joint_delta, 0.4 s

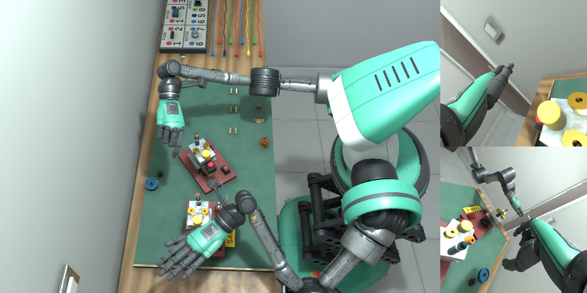R joints 101 8 -40 41 100 -91 -79, 649 11 207, 21 39 -90, -34 89 31, 40, tips 15 9 124, 15 84 125, 6 44 73, -10 40 65, -21 39 59. L joints 55 40 -27 120 -4 -107 55, 585 316 124, 36 31 -88, -67 -57 -47, 29, tips 55 -104 74, 26 -143 97, 4 -153 102, -18 -145 97, -40 -122 85. Torso joints 162. Base. Camera 485 662 1157, 2 -57 -82, -100 -3 0

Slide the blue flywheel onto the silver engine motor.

R420509466558432661255496t500503500i500498500m500500501r500500501l500500501 L501500500500500499499501t500500500m500500500 B500500500
